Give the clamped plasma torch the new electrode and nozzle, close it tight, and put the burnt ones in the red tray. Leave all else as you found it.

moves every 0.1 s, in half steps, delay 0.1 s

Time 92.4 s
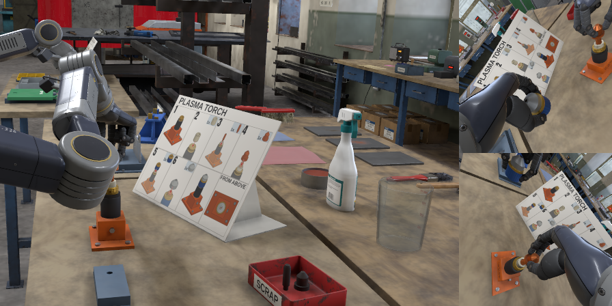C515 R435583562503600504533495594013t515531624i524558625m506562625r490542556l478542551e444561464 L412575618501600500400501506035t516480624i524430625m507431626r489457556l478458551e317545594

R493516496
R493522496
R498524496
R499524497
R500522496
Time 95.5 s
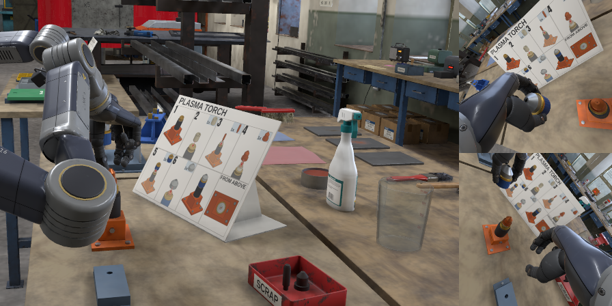C515 R444575523503600504551495586031t515524624i523569625m506570626r490540566l479539560e448566430 L426576582500600500435500424035t516480624i524430625m505432625r489457556l478458551e338530589

R525498400500514500500e480522419 L533510412500466500500e595496458
R524498402499514502500e474522420 L528514425500480500500e575504460
R524498402499512502500e468522423 L520512442e551506471
R520498416500510500500e468520435 L509508463500498500500
R513498437500508500500e474514455 L501502487
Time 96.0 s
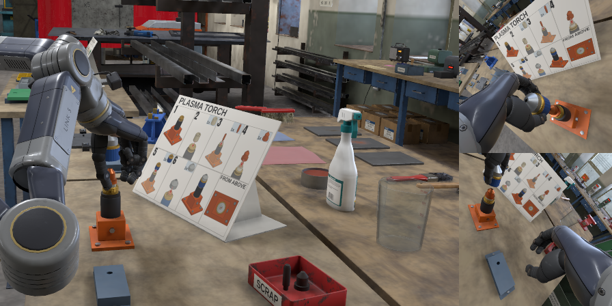C515 R452575495503600504561495579031t515524624i523569625m506570626r490540566l479539560e440573409 L434580562500600501453501412035t516480624i524430625m505431625r489457556l478458551e355530581

R507498462500506500500e484506473
R502498485 Lt502459484
L497498501
hold
hold
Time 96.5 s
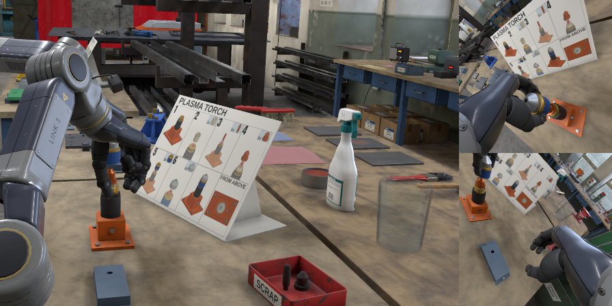C515 R454575489503600505564495577031t515524624i523569625m506570626r490540566l479539560e438574405 L435580562500600501454501411034t515480624i524430625m505431625r489457556l478458551e356530581

hold
hold
R494498501
L498496499
hold
hold
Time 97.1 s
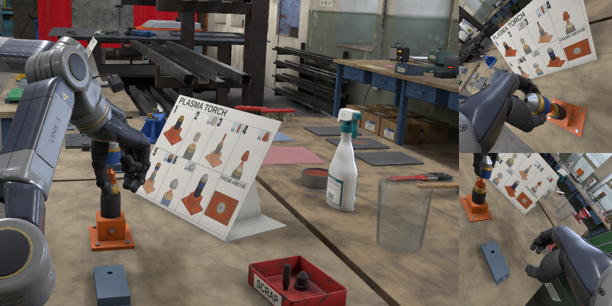C515 R453575489503600505564495577031t515524624i523569625m506570626r490540566l479539560e438574405 L435580561500600501453501412034t515480624i524430625m505431625r489457556l478458551e356530581

L496498500
L496502500
L494516501498500499500
L496532502
L496540502
L496544502e502518501
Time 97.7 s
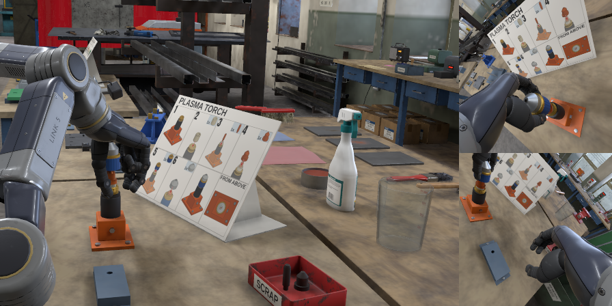C515 R453575489503600505564495577031t515524624i523569625m506570626r490540566l479539560e438574405 L434586562500600500453500412034t515480624i524430625m505431625r489457556l478458551e356534581

L497540501
L496534500
L497528498
L497522501
L497512501
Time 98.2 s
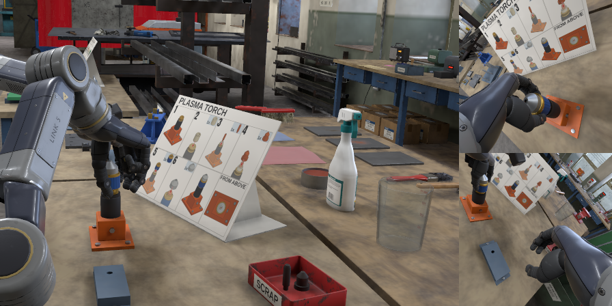C515 R453575489503600505564495577031t515524624i523569625m506570626r490540566l479539560e438574405 L434595562501600500454500411034t515480624i524430625m505431626r489457556l478458551e356537582

L497504498
hold
hold
L497500498500514500500
L497500498500528500500
L497500498500534500500e473500516
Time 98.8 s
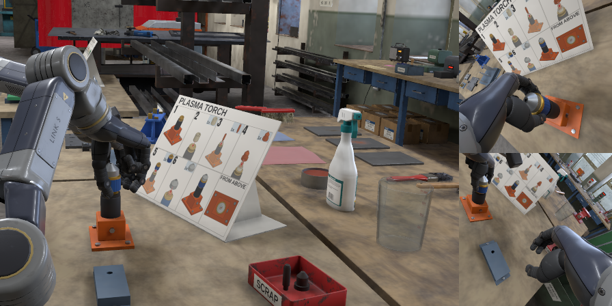C515 R453575489503600505564495577031t515524624i523569625m506570626r490540566l479539560e438574405 L435596562500600500448500415034t515480624i524430625m505431626r489457556l478458551e355538582

L497500498500540500500
L497500498500566500500e448500527
L495500497500590500500e430502532
L495500497500594500500e434498527
L495500497500586500500
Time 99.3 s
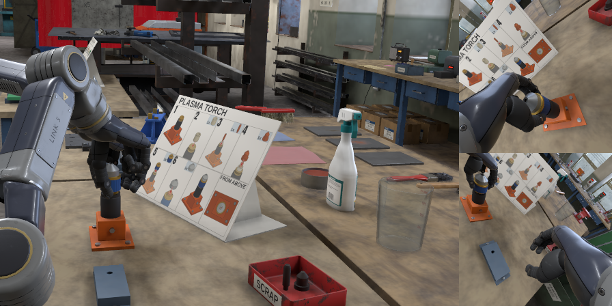C515 R454575489503600505564495577031t515524624i523569625m506570626r490540566l479539560e438574405 L435596562500600500409500459034t514479624i524429625m505431626r489457556l478458551e343538588

L495500497498578499500
L495500497498576499500
L494500499500578500500
L494500499500580500500
L494500499500582500500e528532489
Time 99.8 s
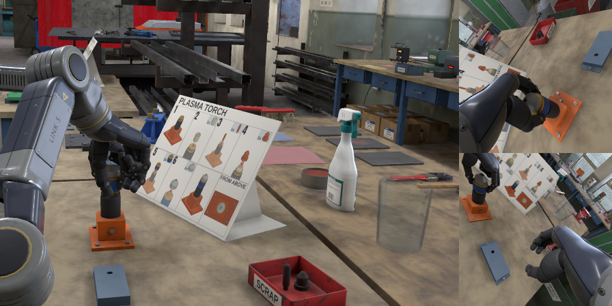C515 R454575489503600505564495577031t515524624i523569625m506570626r490540566l479539560e437574405 L435596562500600501407500538034t514479624i524429625m505430626r489457556l478458551e336547591

L494500499500588500500e544520483
L494498501500596500500
L494500501499604502500e596502456
L494500501499606502500t505461485i497523493m501521491
L494500501500600500500
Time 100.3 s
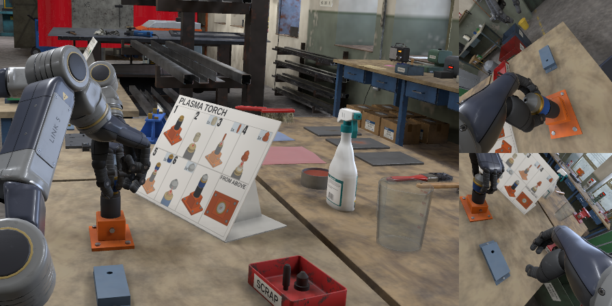C515 R453575489503600505564495577031t515524624i523569625m506570626r490540566l479539560e438574405 L435596562500600500472500596034t514479624i524429625m505430626r489457556l478458551e355549582

L494500501500584500500t503473493i498515496m500514495
L494500501502556501500t500493499i500504499m499504499
L494498501502528501500t500501500i500499500m499499500
L494498501500510500500t499502500i500498500m499498500
L494500501t500503500i500497500m499497500
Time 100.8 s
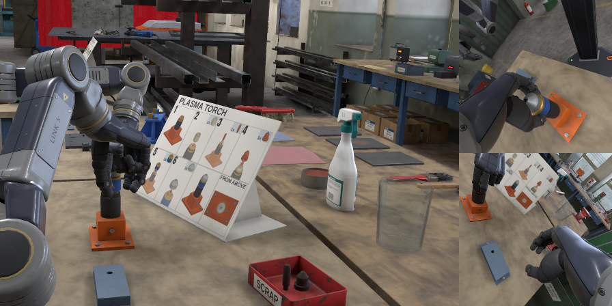C515 R453575489503600505564495577031t515524624i523569625m506570626r490540566l479539560e438574405 L435596562500600500517500599039t514482624i524427626m505428626r489457556l478458551e370546569

Lt500505500i500495500m500496500r500500501l500500501
Lt501506500i500492500m501492500r500501504l501502504
Lt501503500i500495500m502494499r501503505l501503504
L497498498500492500500i500499500m501497499r500502506l500501503
L496500500501462498500t500499500r500500504l500500502e458506545
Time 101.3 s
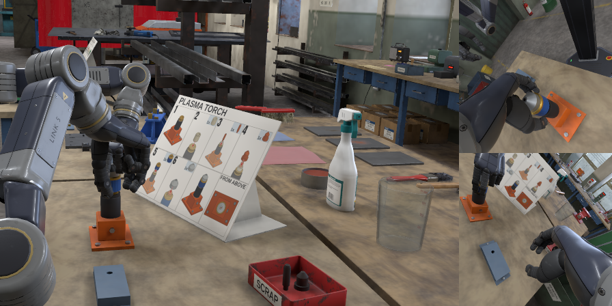C515 R453575489503600505564495577031t515524624i523569625m506570626r490540566l479539560e438574405 L435596562500600500515500599052t515487624i524420626m506420625r490460561l478460555e369546570

L496500500501430498500r500500504
L493498500500410500500t500499500r500500502l501500502
L494496501498398499500m501500500r500500502e400516562
L497496498497396498500r500500502l500500502
L498496496498400496500e420484537
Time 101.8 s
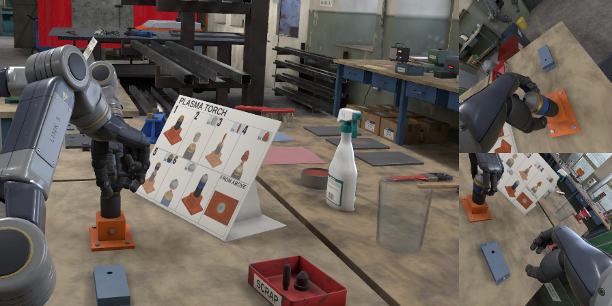C515 R453575489503600505564495577031t515524624i523569625m506570626r490540566l479539560e438574405 L434596562499600501438499579051t515486624i524420626m506420625r490460565l478460557e344549587

L499496497499406497500e441456527
L498498499498416499500l501500501
L498500499498426499500
L498496499499428497500e499434497
L497498498498430499500l500501501e511448493
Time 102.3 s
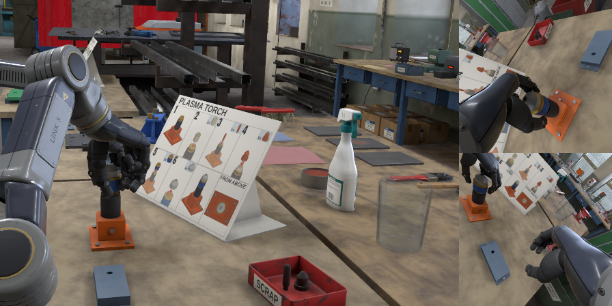C515 R453575489503600505564495577031t515524624i523569625m506570626r490540566l479539560e438574405 L434596562500600500402500520050t515486624i524420626m507420625r490460566l479460559e335539591

L498500496498430499500e518492494
L499500497500430500500e530534493
L500498500500416500500e548556487
L499500502500398500500
L498500499500390500500
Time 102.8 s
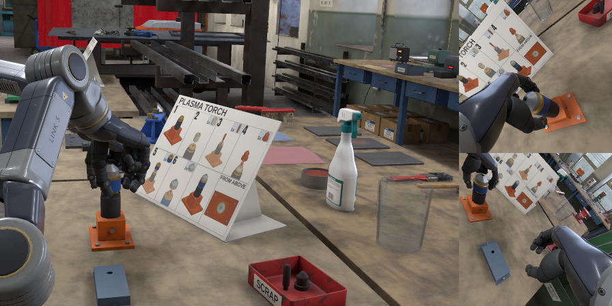C515 R453575489503600505564495577031t515524624i523569625m506570626r490540566l479539560e438574405 L434596562500600499414500450050t515486624i524421626m507420625r490460566l479461560e341539589

L499498497500388500500t500498500i500503500m500502500e597502447
L499498497500388500500t500495500i500505500m500505500
L497498498501390503500i500505500e590506431
L494500499501426503500t500496500i500506500m500505500
L494498499501470503500t500501500i500506500m500505500
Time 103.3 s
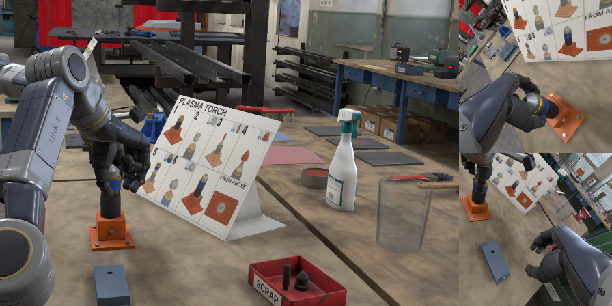C515 R454575489503600505564495577031t515524624i523569625m506570626r490540566l479539560e438574405 L435596562501600500499500400041t515482624i524426626m507425625r490460566l479461560e366541574

Li500506500m500505500
Lt501495499i499503499m499502499
Lt502478496i498510497m499508497r500500498l500500498
L497500498500502500500t503464489i498517494m499515494r500500497l501500497
L496500500500536500500t503461486i497521493m499518493r500500497
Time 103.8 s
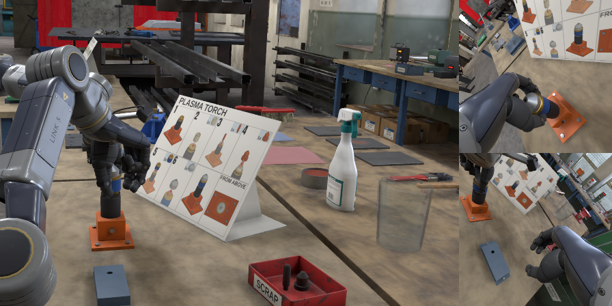C515 R454575489503600505564495577031t515524624i523569625m506570626r490540566l479539560e438574405 L435596562501600500501500400036t515479624i524429625m506428625r490460565l479461558e367542573

L496500500500580500500t503461485i497523493m500520493r500500497l501499497e443492549
L494500501500604500500m500520493r500500497
L494500501499608502500r500500497l500500498e413492556
L496500500499608502500r500500497l500500498
L496500500500606500500e415508541
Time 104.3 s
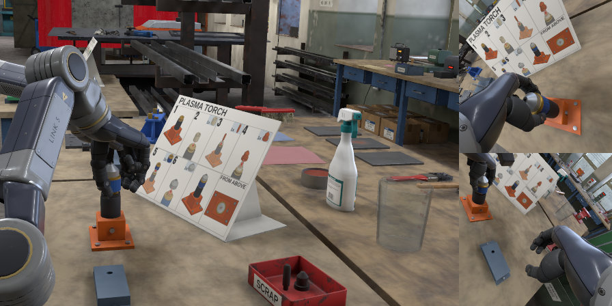C515 R453575489503600505564495577031t515524624i523569625m506570626r490540566l479539560e438574405 L435596562499600500423500436035t515478624i524429625m506428625r490460560l479460554e347540587

L496500500499596497500r500499497l500499498e430500529
L496500500499586497500
L496500500500580500500
L497500501500578500500r500499499l500499499
L497500501498578499500
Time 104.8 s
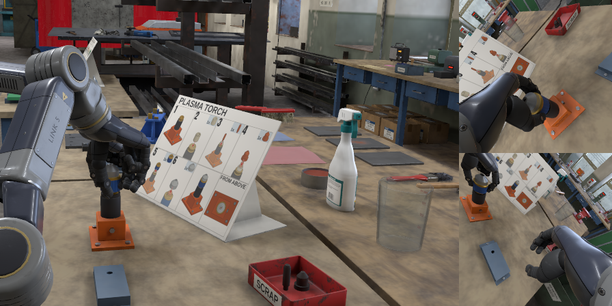C515 R453575489503600505564495577031t515524624i523569625m506570626r490540566l479539560e437574405 L435596562500600501401500512035t515478624i524429625m506428625r490459557l478459552e335544591

L496500502498578499500
L497500501500584500500r499499499e532530487
L497500501500588500500e554510482
L497500501499596502500
L497500501502604501500
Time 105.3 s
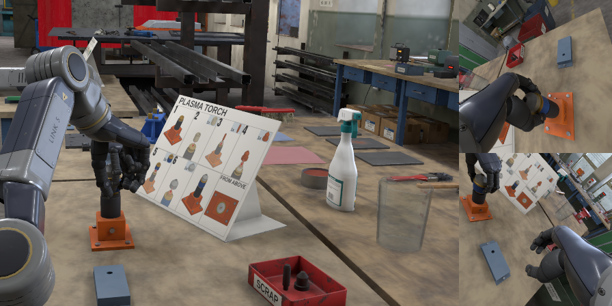C515 R453575489503600505564495577031t515524624i523569625m506570626r490540566l479539560e438574405 L435596562500600500440500580035t515478624i524429625m506428625r490458556l478458551e345550587

L497500501500604500500
L497500501500598500500e609472427
L497500501502580501500t501478494i498513497m500512496
L496500500502550501500t500498500i500501500m500501500
L496500500502524501500t500501500i500499500m500499500
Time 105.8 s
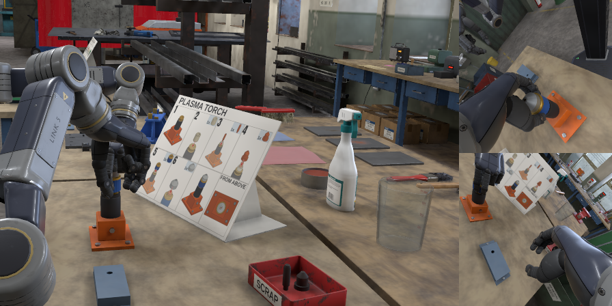C515 R454575489503600505564495577031t515524624i523569625m506570626r490540566l479539560e438574405 L435596562501600499513501599037t515480624i524429626m506428625r490458556l478458551e368546571

L496500500502510501500t500502500i500497500m500497500
Lt500502500i500496500m500496500
Lt500507500i500493500m500493500r500501502l500500501
Li500495500
Lt500503500m500498500r500501506l501502505
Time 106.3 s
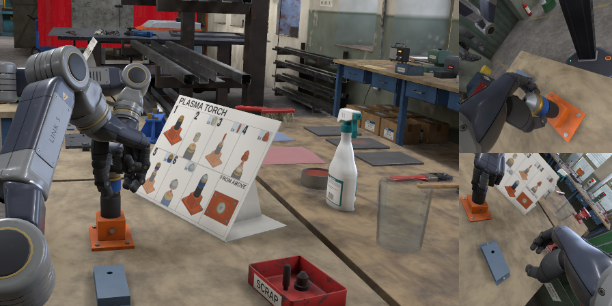C515 R453575489503600505564495577031t515524624i523569625m506570626r490540566l479539560e438574405 L435596562500600500518500598049t515485624i524422626m506421625r490459557l478458552e370545569

L496498500501482498500r500501504l500501503
L497500501501448498500t500499500
L494500501498422499500t500499500r500500502l501502503e416522570
L494498501498406499500l501502503
L496498500498396499500r500500502l501501503
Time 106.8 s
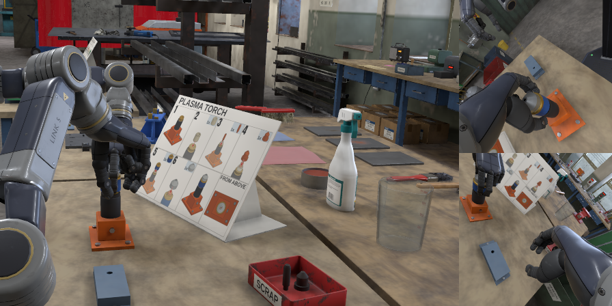C515 R453575489503600505564495577031t515524624i523569625m506570626r490540566l479539560e438574405 L435596562500600501467499594051t515486624i524421626m506421625r490460563l479462558e353550583

L497496498498396499500r500500502e408502546
L497496498499400497500r500500502
L498498499499410497500
L499498497499420497500r500500501l500500501e468458513
L498498499498426499500
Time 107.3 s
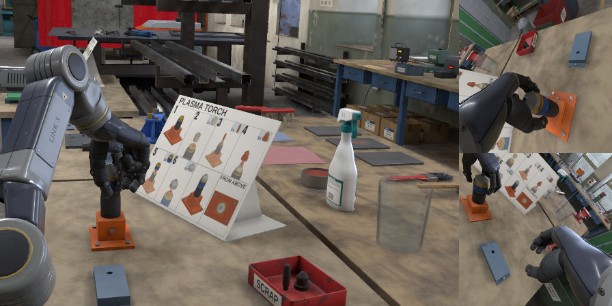C515 R453575489503600505564495577031t515524624i523569625m506570626r490540566l479539560e438574405 L434596562500600501409500541051t515486624i524421626m506421625r490460565l479461559e336547590

L498498499498426499500
L498500499498426499500
L498500496500424500500
L499500497500418500500
L500498500500410500500
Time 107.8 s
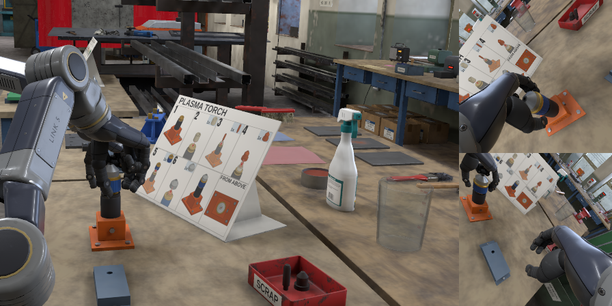C515 R453575489503600505564495577031t515524624i523569625m506570626r490540566l479539560e438574405 L434596562500600500407500464051t515486624i524421626m506421625r490460566l478461560e340534589

L498498499500402500500e576492465
L498498499500396500500
L498498499500392500500e592502444
L498500499499390502500
L498498499499390502500t500495500i499505500m500505500e586518431
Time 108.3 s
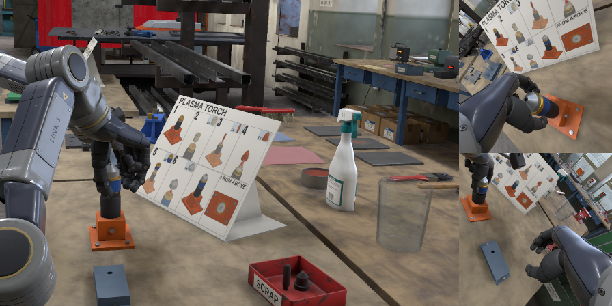C515 R453575489503600505564495577031t515524624i523569625m506570626r490540566l479539560e438574405 L435596562501600500467500406051t515486624i524421626m506421625r490460566l478461560e357534580

L495500497499390502500
L494500499501410503500t500495500i500506500m500505500e558510437
L494502499501454503500t500496500i500506500m500505500
L496498500500488500500t500501500i500506500m500505500
Lt500496499i500503499m500502499
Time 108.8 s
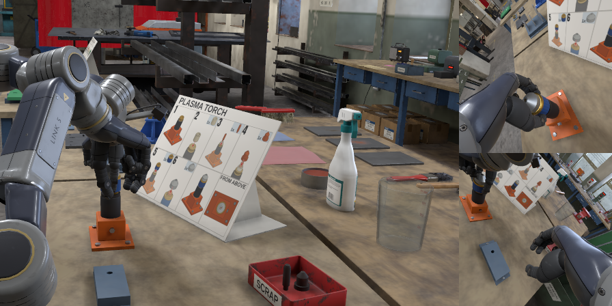C515 R454575489503600505564495577031t515524624i523569625m506570626r490540566l479539560e438574405 L435596562500600501537500407039t515482625i524428626m506427626r490460566l478461560e373537566

Lt502479496i499510498m500509497r500500498l501499498
Lt503464488i498516495m499515494r500500497
L497498498500520500500t504459485i497519494m499518493r500500497l501500497e492486509
L497498501500562500500t503461485i497520494r500500497l501500497
L496498502500594500500t503461485i497522493m500520492r500500497e443474557
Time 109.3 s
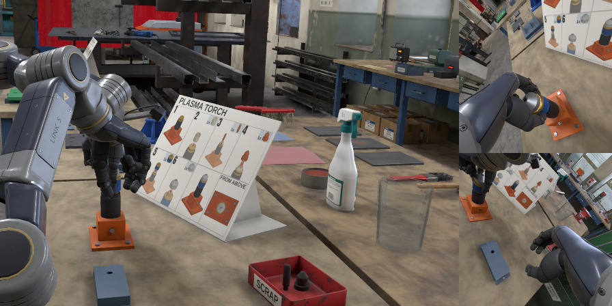C515 R454575489503600505564495577031t515524624i523569625m506570626r490540566l479539560e438574405 L435596562500600500517500401035t516478624i523428625m506428625r490460562l479461557e370534569

L494498501500606500500r500500497l500500498
L494498501500606500500r500500497l500500498
L497498501500606500500
L497498501500604500500r500499497l500499498e413500552
L496498500498602499500
